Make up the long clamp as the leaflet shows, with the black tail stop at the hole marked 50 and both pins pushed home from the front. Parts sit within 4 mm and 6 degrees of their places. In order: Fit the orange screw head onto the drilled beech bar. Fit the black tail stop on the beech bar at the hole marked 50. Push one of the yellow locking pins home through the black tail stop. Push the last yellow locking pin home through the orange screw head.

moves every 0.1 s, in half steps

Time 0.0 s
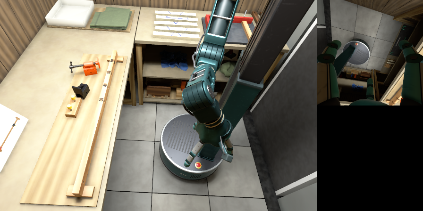C552 R548648323499600498404500530148t500416653i573542653m427542653e553607390

hold
B500500504
B500500515
B500500530
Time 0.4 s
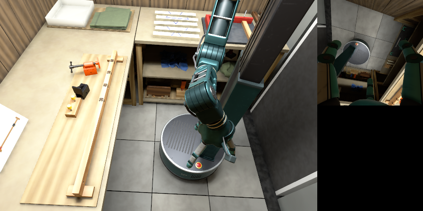C552 R551648322499600497404500527148t500416653i573542653m427542653e553607389

R501500499 B500500544
B500500556
R504500498 B500500565
B500500572
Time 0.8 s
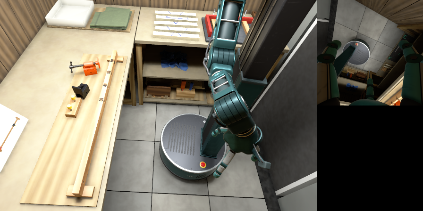C552 R572648317500600498401500510148t500416653i573542653m427542653e561607384

B500500575
B500500575
B500500572
B500500565
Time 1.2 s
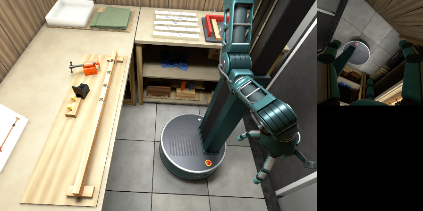C552 R597648316500600497401500488148t500416653i573542653m427542653e573607379

B500500556
B500500544
R497500500 B500500531
B500500516
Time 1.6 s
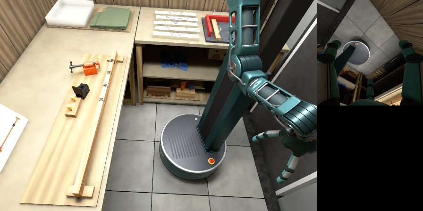C552 R611648318500600497403500477148t500416653i573542653m427542653e580607378

B505500510
R497500500 B517500519
B533501537
R493500499 B545502553
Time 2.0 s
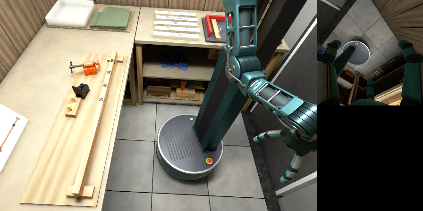C552 R612648318500600497405499469148t500416653i573542653m427542653e577607376

B552503560
B551503558
B544502550
B531501535
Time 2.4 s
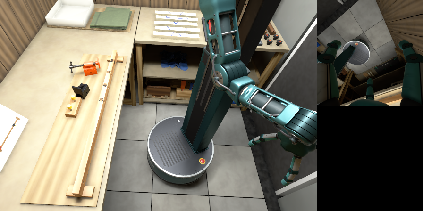C552 R609648317502600498411501454148t500416653i573542653m427542653e567607369

B514500516
R507500504
hold
R503498503
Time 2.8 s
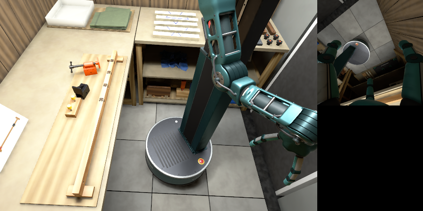C552 R610648318501600498412500453148t500416653i573542653m427542653e565607367

hold
hold
hold
hold
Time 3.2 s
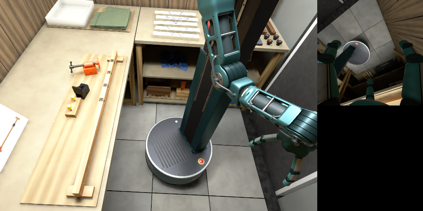C552 R609648317501600498412500453148t500416653i573542653m427542653e565607367

hold
hold
hold
R478512507493498502500t500505500i496498500m504498500
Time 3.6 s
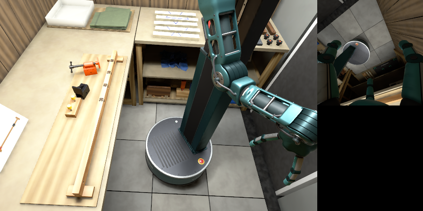C552 R610648317501600497412500453148t500416653i573542653m427542653e565607367

R455524516487496505500t500510500i491495500m509495500
R436532526483494506500t500511500i490494500m510494500
R426536530479492508500t500509500i491495500m509495500
R417540535478490510500t500506500i491495500m509495500
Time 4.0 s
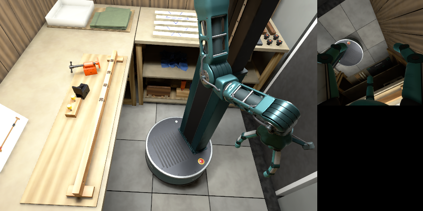C552 R596655322497599483415489449124t500429653i560535653m440535653e558615378

R408542538476488511500t500505500i491495500m509495500
R404540540478488512500t500505500i497498500m503498500
R399540543479488514500t500507500i497498500m503498500
R395536545478486515500t500502500i493496500m507496500
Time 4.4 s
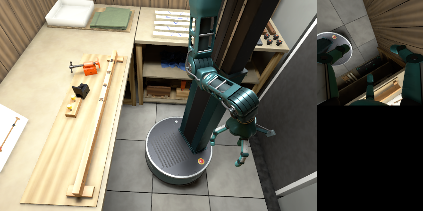C552 R574663330491594467421473445109t500437653i554531653m446531653e548624397

R390532546480484517500t500498500i499500500m501500500
R388526549484484518500t500502500i501500500m499500500
R388524549487484518500t500508500i493496500m507496500
R386520551488482519500t500502500i501500500m499500500
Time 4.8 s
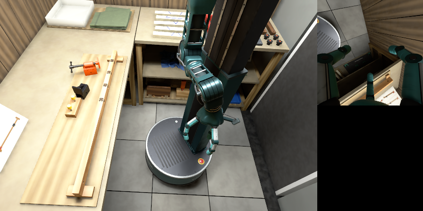C552 R550669341486588454433457440099t500441653i549528653m451528653e541626418

R386518551491482522500t500500499
R386514551494482522500
R386510551495484523500
R388506552497484521500
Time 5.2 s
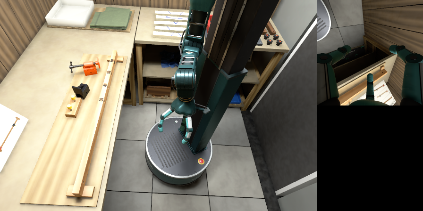C552 R526671352480583448449446434105t500439652i553530653m447530653e545624432

R388502552500484521500
R386498554502484521500
R385494555505482521500
R384490557507482520500
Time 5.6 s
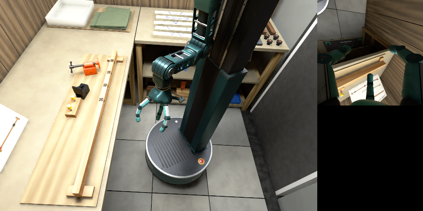C552 R502670363477580445466441427105t500439652i553531653m447530653e554624431

R385488558508484518500
R385484561509484517500
R384480562511482515500
R386476564512480511500
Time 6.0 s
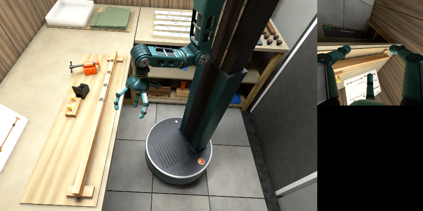C552 R479666377476581447483442420106t500439652i553531653m447531653e550625420

R384474565512480511500
R384468568513480509500
R386466569513480506500
R386462569514480505500
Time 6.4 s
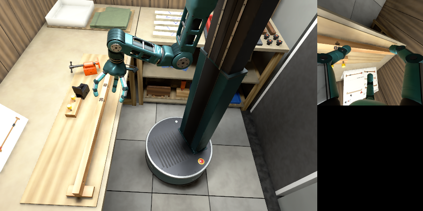C552 R456660391480584450499449414106t500439652i553531653m447531653e531625414

R389458569513482504500
R394452569513482501500
R397450569514480499500
R401450567515482498500
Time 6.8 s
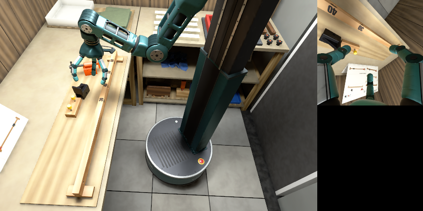C552 R433650406488589456512457410106t500439652i553531653m447531653e506618415

R405448565515482495500
R411448565515484495500
R415448561514484496500
R423452557513484498500
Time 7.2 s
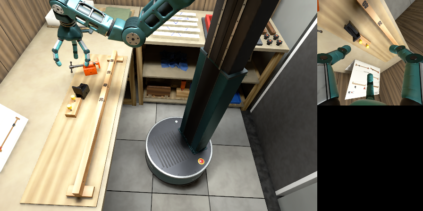C552 R415640420497593464522466409106t500439652i553531653m447531653e485604419

R430454553513486498500
R443460545510490498500
R456468533508492500500
R475482518506494500500
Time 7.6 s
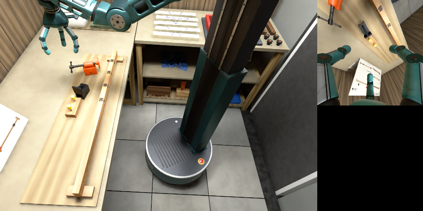C552 R404632429501595470529471409106t500439652i553531653m447531653e472590423

R492494506503498500500
hold
hold
hold
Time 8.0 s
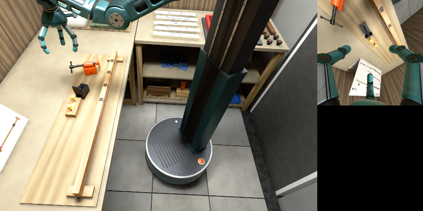C552 R404632429501596471529472409106t500439652i553531653m447531653e471589423

R500506500e500508500
R500518500e500518500
R500530500e500530500
R499540499e500538500
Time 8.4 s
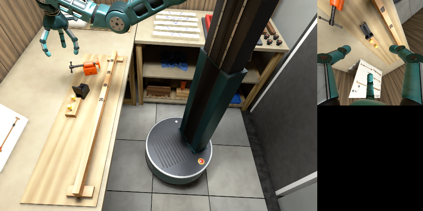C552 R404637429501596471529472409106t500439652i553531653m447531653e471592423

R500550500e501546499
R500552500e503548500
R500550500e503546500
R500544500e500544500
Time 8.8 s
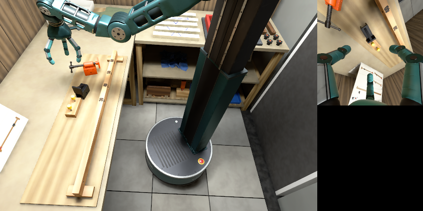C552 R403648429501596471529472409106t500439652i553531653m447531653e472602423

R501542499e500544500
R500542500e500544500
R500546500e500544500
R500546500e500544500
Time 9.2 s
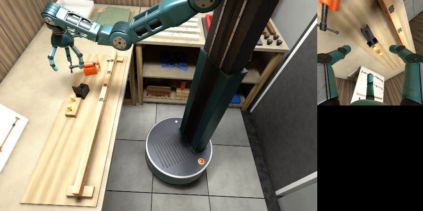C552 R403657429501596471529472409106t500439652i553531653m447531653e472612423

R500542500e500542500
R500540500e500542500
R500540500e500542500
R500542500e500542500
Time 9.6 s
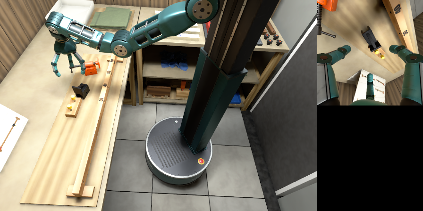C552 R403666429501596471529472409106t500439652i553531653m447531653e472621423

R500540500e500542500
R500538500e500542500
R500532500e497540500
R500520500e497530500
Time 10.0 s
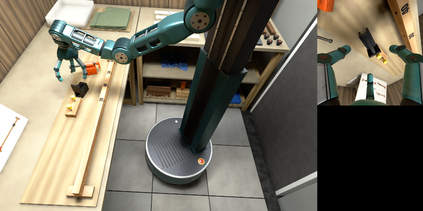C552 R404674429501596471529472409106t500439652i553531653m447531653e471630423

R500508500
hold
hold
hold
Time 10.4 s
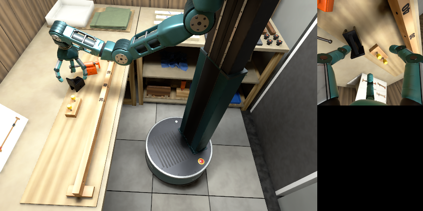C552 R404674429501596471529472409106t500439652i553531653m447531653e471631423

hold
hold
R509502541505500507500t500504501i499499500m501499500
R518502587511500515500t500506501i497498500m503498500
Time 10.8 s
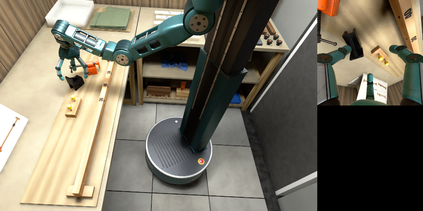C552 R404674435498596473530475408103t500441652i552530653m448530653e472633424

R528504618514502521500t500505500
R530502627515502522500t500502500i497498500m503498500
R530502619515502519500i497498500m503498500
R525502598514502518500t500501500i497498500m503498500
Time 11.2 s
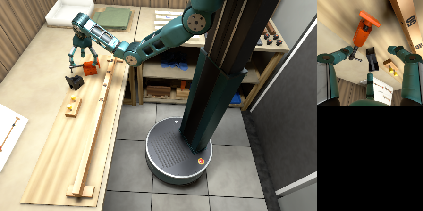C552 R410674461483597483531489406095t500445653i549528653m451528653e482642434

R515504557509500511500i497498500m503498500
R505504521504500504500
Rt500508500i489494499m511494499
R499502499t500502500i497498500m503498500
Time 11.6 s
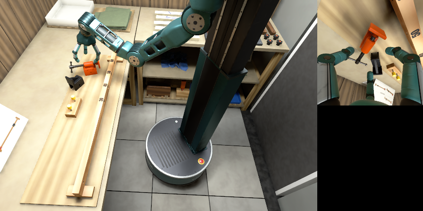C552 R411675466480597486531493405082t500450653i542524653m458524653e485644436

Rt500499500i502501500m498501500
hold
hold
R503518500t500503500i497498500m503498500
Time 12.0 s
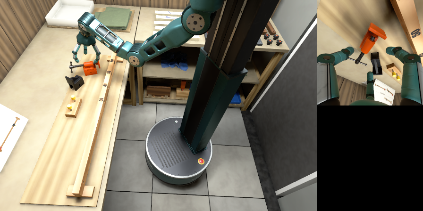C552 R411675466479597486531493405089t500447653i546526653m455526653e485644436

R504536501t500509500i492495500m508495500
R504546501t500512500i490494500m510494500
R500544500t500512500i490494500m510494500
R500540500t500512500i489494500m511494500
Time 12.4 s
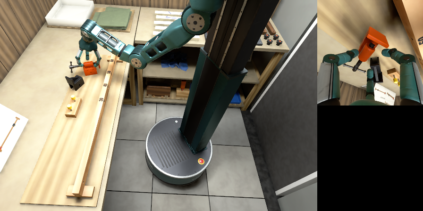C552 R412685466480597486531493405063t500461653i534520653m466520653e488646435

R500534500t500512500i489494500m511494500
R500524500t500512500i489494500m511494500
R500514500t500500499i489493500m511493500
R501508499i489493499m511493499
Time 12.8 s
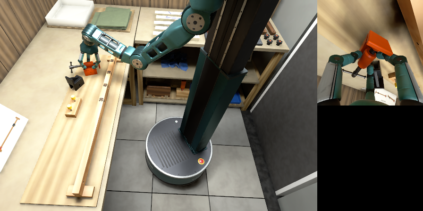C552 R412689466480597486531493405038t500467653i521512653m479512653e489647435

Rt500507498i495497498m504497498
Rt500517496i489494493m512493493
Rt500525492i482490488m519489487
Rt500525490i480488487m521488486
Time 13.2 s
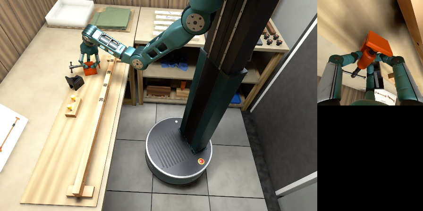C552 R412689466480597486531493405027t500469653i515508650m485509650e489648435

Rm519489488
Rt500526489i484491489m516491490
Ri485491490m515491491
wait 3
Rm514491492
hold
Rt500527488i486491490m514491492
Ri486490491m513491492
Ri486490491m513491492
Ri486490491m513491492
Ri486490491m513491493
Ri486490491m513491493
Ri486490491m513490493
Ri486490490m512490492
Ri487489490m512490492
Rt500528487i487489490m512490492
Ri487489491m512490493
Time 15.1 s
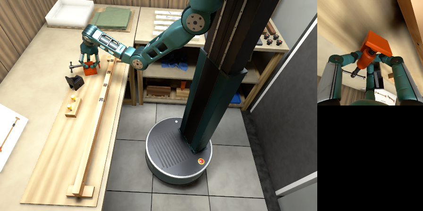C552 R412689466479597486531493405025t500469653i513508649m486508649e489648435

Ri487489491m511490493
Ri487489491m511490493
R500496500i487489491m511490493
Ri488489491m511490493
R500492500i488489491m511490493
R500484500i488489491m511490493
R500470500i488488491m510490493
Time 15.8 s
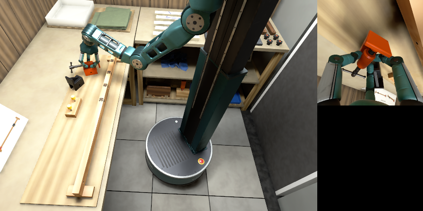C552 R412688466480597486531493405025t500469653i513508649m486508650e489648435

R500454500i488488491m510490493
R500454500i489488492m510490494
R503468500i489488492m510489494
Rt500529486i489488492m510489494
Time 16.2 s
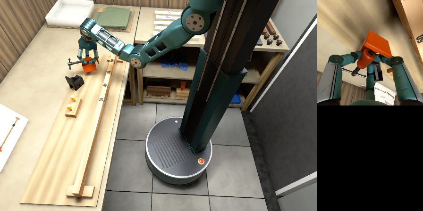C552 R412682466480597486531493405025t500469653i513508649m486508650e487646436

Ri489488492m510489493
Ri489488492m510489493
Ri489488492m510489493 B504500500
Ri489488492m509489493 B514500500
